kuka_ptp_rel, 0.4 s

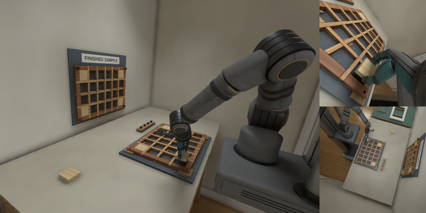R joints -86 45 -58 130 6 48 113, 322 37 871, -5 -5 -100, -2 -100 5, 44, tips 13 11 104, 20 67 105, 6 67 105. Torso joints 581. Base. Camera 186 631 1236, 39 -88 -27, -90 -43 9

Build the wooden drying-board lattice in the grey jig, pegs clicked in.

PTP_REL {A1 1.05, A2 0.96, A3 1.13, A4 -0.18, A5 0.62, A6 -0.99, A7 -0.09}
GRIP(28.9)
